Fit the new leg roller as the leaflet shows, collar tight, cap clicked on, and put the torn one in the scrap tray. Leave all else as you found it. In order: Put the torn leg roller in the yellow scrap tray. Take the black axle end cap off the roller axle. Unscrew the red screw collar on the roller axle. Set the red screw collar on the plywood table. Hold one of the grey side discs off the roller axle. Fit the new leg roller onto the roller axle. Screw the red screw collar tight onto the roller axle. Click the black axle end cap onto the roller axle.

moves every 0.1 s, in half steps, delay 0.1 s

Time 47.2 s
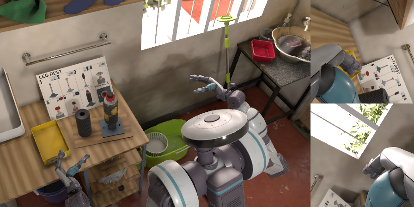C549 R582813560400505496497519598119t521486652i530630654m506630655e701871465 L425831446524500597594473477119t521513652i530370654m506370654e510884318

hold
R500498500 L500498500
R500490500e506488502 L500490500e498490496
R500476500e511470502 L500476500e496474492
R500460500502500501500e511454502 L500462500502500501500e494460491
R500450500e509448504 L500450500e491454492
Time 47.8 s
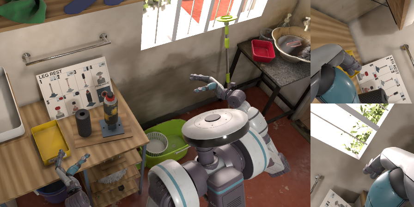C549 R582811560400504496497519598119t521486652i530630654m506630655e702868465 L425829446524500597594474477119t521513652i530370654m506370654e509881317

R501440498e509444511 L500440500e486452496
R501442498e506446509 L500442500e489454498
R500448500e505450503 L500450500e496456499
R500454500502500501500e503452499 L500456500500500500500e500456500
R500452500e503452499 L500452500502500501500e499456502
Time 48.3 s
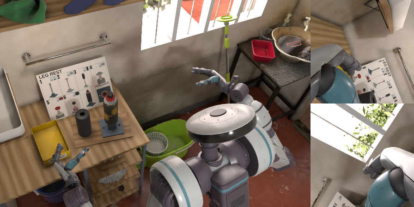C549 R582797560400504496497518598119t521486652i530630654m506630655e704855467 L425815446524500597594474476119t521513652i530370654m506370654e507870316

R501454498e503452499 L500452500e499458502
R500456500e501452498 L500456500e501460503
R500456500e501452498 L500458500e501458503
R500456500e502452497 L500458500e502458504
R501456498e504448498 L500456500e502458504
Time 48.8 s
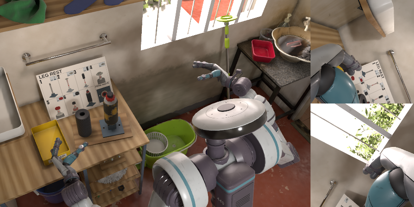C549 R582785560400503496497518598119t521486652i530630654m506630655e705843467 L425803446524499597594475476119t521513652i530370654m506370654e507859317

R500460500e505448496 L501460498e503460502
R500464500e506450494 L501464498e503460502
R499478502499500497500e507452490 L500476500498500499500e508464503
R499492502498500496500e509460489 L500490500497500498500e509472501
R499508502e510476492 L500504500e505484496
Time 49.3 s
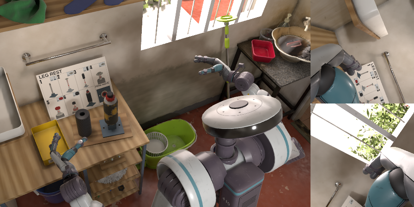C549 R582775560400503496496518598119t521486652i530630654m506630655e706831466 L425794446524499597594474476119t521513652i530370654m506370654e508849317

Re507492497
L500502500
L500492500499500502500
L500496500
hold
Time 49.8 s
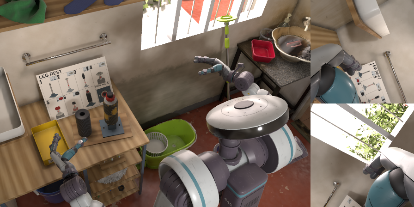C549 R582777560400505496497519598119t521486652i530630654m506630655e707827465 L425795446524500597593473477119t521513652i530370654m506370654e509847317

R500496500499500502500
R498496499498500503500
R492492497497498505500
R486488496494496508500e496498509
R481484492492494512500e497498512
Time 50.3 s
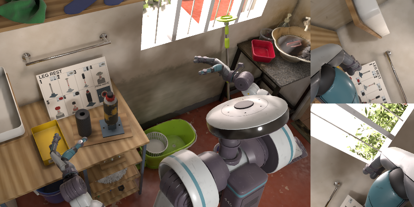C549 R581776560400503495496520598119t521486652i530630654m506630655e706828465 L425795446524501597594473477119t521513652i530370654m506370654e508847317

R478480490490492515500e494500513
R473476489487490520500e490502515
R472470488484488523500e486502517
R467468488482486527500e485504519
R464464485480484530500e483504522
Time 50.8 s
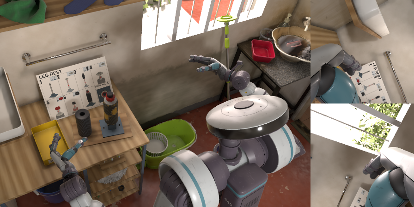C549 R575770557401488488485529595119t521486652i530630654m506630655e704828468 L425795446524501597594473477119t521513652i530370654m506370654e508847317

R464460485477484530500e481502525
R466456487473482533500e478502526
R465452488469482535500e476500529
R465450491465480537500e474500531
R464450493463478538500e472500534
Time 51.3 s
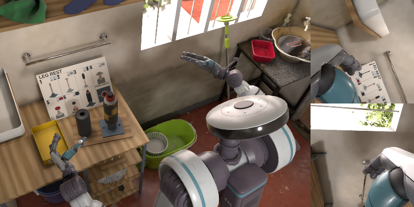C549 R567758553411458480462541583119t521486652i530630654m506630655e699828475 L425794446524501597594473477119t521514652i530370654m506370654e508847317

R466448497462478539500e471498536
R467448502457476539500e470496538
R467450507453476538500e469494539
R466452511450474539500e469492539
R466456515447474536500e469490542
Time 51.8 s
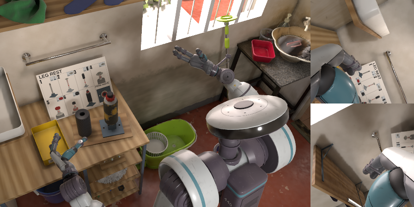C549 R559744553435425486432549555119t521486652i530630654m506630655e691828484 L425794446524501597594473477119t521513652i530370654m506370654e508847317

R467460521445474535500e469486542
R463468526442472533500e471484543
R461472529440472532500e470480545
R456480533437472530500e470478548
R452490535434472526500
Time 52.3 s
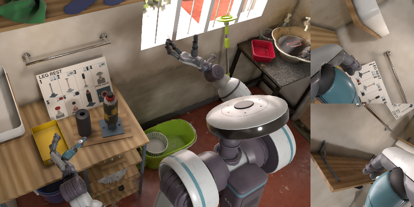C549 R551733560462409516409540512119t521486652i530630654m506630655e682825495 L425795446524501597594473477119t521514652i530370654m506370654e508847317

R445500535432472522500
R439508534432472519500
R433518532430472515500
R429528527429472513500e473462547
R428536521427472509500e473462544
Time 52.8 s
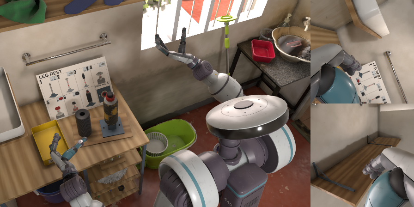C549 R536735570469425559406516471119t521486652i530630654m506630655e673820506 L425795446524501597594473477119t521514652i530370654m506370654e508847317

R422548515427474504500e471460543 L500500500
R421552507428476500500e474454545
R423560496427476497500
R424568488427478494500
R430568479429480491500
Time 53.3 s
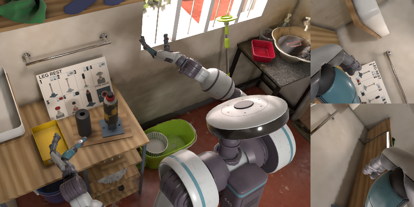C549 R516749574456471585414486450119t521486652i530630654m506630655e664811516 L425795446524501597594473477119t521513652i530370654m506370654e508847317

R432570472431480488500
R437572468431484485500
R437574468427488483500
R430570468424492480500
R424558470426498477500
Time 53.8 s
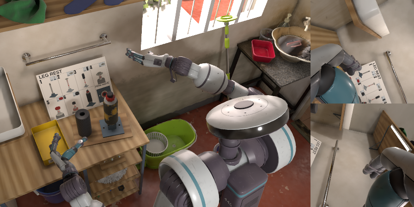C549 R499770567444528578418464455119t521486652i530630654m506630655e656801525 L425795446524501597594473477119t521514652i530370654m506370654e508847317

R424544470432504476500
R429528469442506475500e401468525
R435520464448506477500e406466521
R443510459455506477500
R449510454458504477500
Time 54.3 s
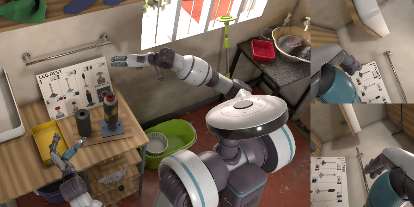C549 R481783558457575550410462479119t521486652i530630654m506630654e633793532 L425795446524501597594473477119t521513652i530370654m506370654e508847317

R454504450462504477500
R460500449465504477500
R465498448470504477500
R471494449473504479500
R475494452476502479500
